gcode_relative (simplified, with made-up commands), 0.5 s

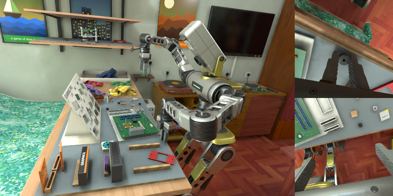R 358 -309 308, 0 0 -100, 0 -100 0, 110. L 311 103 27, 0 0 -100, -26 97 0, 19. Base. Camera 614 822 558, -24 -90 -36, -97 23 8

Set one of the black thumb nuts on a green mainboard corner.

T2 G91 G1 X16.2 Y-1.6 Z44.2 A0.0 B0.0 C8.1 S0.4
